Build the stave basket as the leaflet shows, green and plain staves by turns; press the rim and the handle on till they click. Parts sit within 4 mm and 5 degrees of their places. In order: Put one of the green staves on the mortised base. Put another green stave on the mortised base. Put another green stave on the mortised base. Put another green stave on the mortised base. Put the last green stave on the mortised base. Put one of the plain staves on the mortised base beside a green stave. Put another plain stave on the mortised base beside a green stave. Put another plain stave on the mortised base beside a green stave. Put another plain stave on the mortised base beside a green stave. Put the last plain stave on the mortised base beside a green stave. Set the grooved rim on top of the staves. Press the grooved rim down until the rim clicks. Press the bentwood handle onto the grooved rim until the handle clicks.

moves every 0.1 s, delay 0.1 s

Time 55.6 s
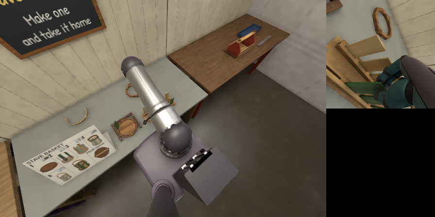C562 R486729368534590526439500579000t515539624i521555625m504554625r490540566l479539559e468597353

R501459500500503500500e505455491
R501448500501506500500e507444485
R501440500501508500500
R500437499501510500500
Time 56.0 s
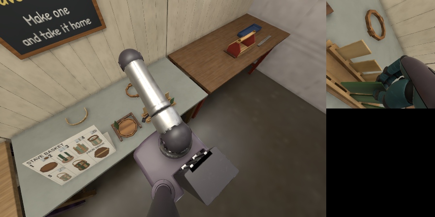C562 R486717368535590526441500581000t515539624i521555625m504554625r490540566l479539559e470585350

R498436497500511500500
R492439494500512500500
R478455484501512500500
R462473473501513500500
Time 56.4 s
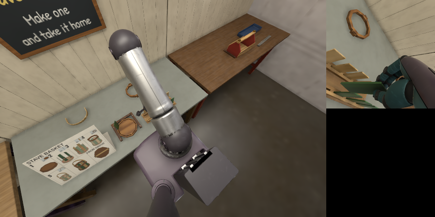C562 R485694367538590522452499588000t515539624i521555625m504554625r490540566l478539559e472560336

R450488465501513500500e465489450
R446495462501512500500e467495455
R446497461501512500500e473499462
R448497461500512500500
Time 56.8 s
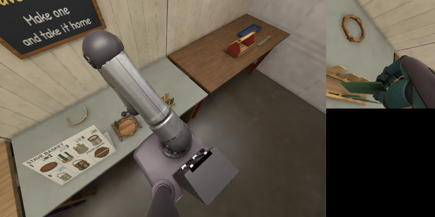C562 R470687357540590517467497594000t515539624i521555625m504554625r490540566l479539559e462553318

R448497461500513500500
R448497462500513500500
R448497462500512500500
R448497462500512500500
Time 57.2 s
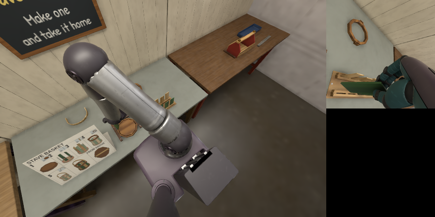C562 R448686342542590511483496598000t515539624i521555625m504554625r490540566l478539559e454554307

R449497461500512500500
R449498462500512500500
R452504464500512500500
R457513469501513500500
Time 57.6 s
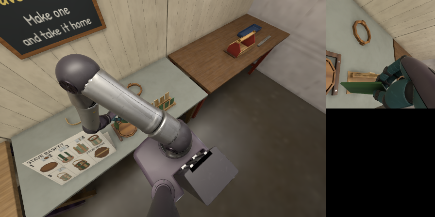C562 R431685329543590506496496600000t515539624i521555625m504554625r490540566l479539559e449559304

R472529479501512500500
R486542490501510500500e474543496
R498551497500509501500e477545499
R501553500500508501500
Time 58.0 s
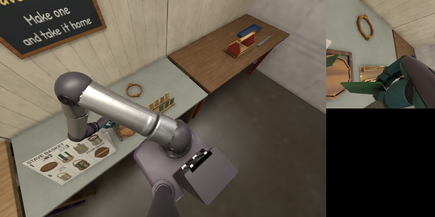C562 R419694321544590500511494599000t515539624i521555625m504554625r490540566l479539559e440572302

R502554501501508501500
R502553500501508501500
R502546500501507501500
R502536500500506501500
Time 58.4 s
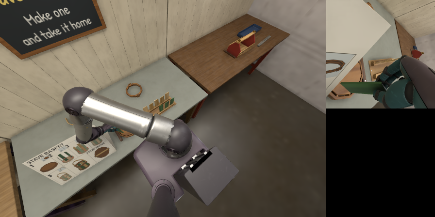C562 R419716320544590496522494597000t515539624i521555625m504554625r490540566l479539559e432593303

R502521500
hold
R501501500
hold
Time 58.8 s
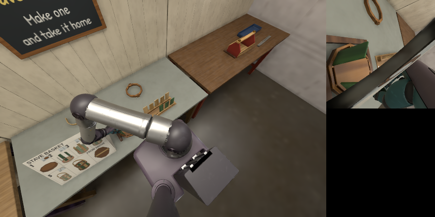C562 R419724320543590494526494596000t515539624i521555625m504554625r490540566l479539559e432599304

hold
R502500500499500497500
R503502499498501494500
R502508498497501493500
R502512498498501495500
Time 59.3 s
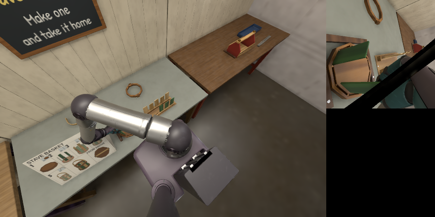C562 R419724320546589493526494596000t515539624i521555625m504554625r490540566l479539559e431600304

R501510499
R501507500
R501505500
R501505500e499505497
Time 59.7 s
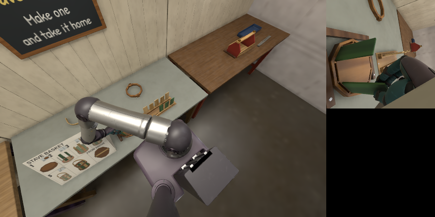C562 R420727320550586491527495596000t513539624i521555625m504554625r490540566l479539559e431605305

R501506500e499506497
R501507500e499507497
R502509500e499509497
R502508500
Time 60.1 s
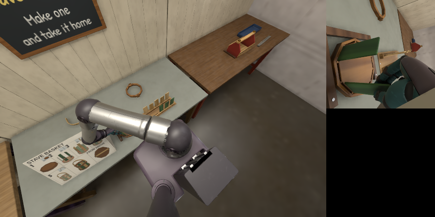C562 R419730320550586491527495596000t513539624i521555625m504554625r490540566l479539559e431608304

R502506499
Rt500501500i499500500m500500501
Rt501501500i499500501
Ri499498500
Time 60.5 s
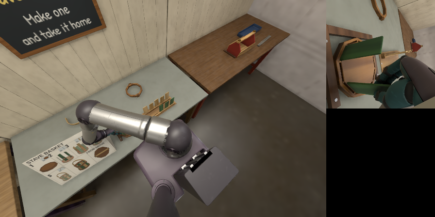C562 R419731320550586491527494596002t513538624i521555625m504555626r490540565l478539559e430609303

R502502500t502503500i500496500m500499499
R502501500t502505499
R502497500t503506499i501496499m500498498
R501493499
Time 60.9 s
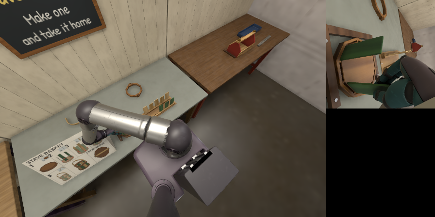C562 R419731320550586491527494596001t514538625i521554626m504555625r490540565l478539559e430609303

R501492499t501501499i500502499m500499500
Rt500502499i499505500
R502497500t500502498i498505500
Rt500503498i499500499
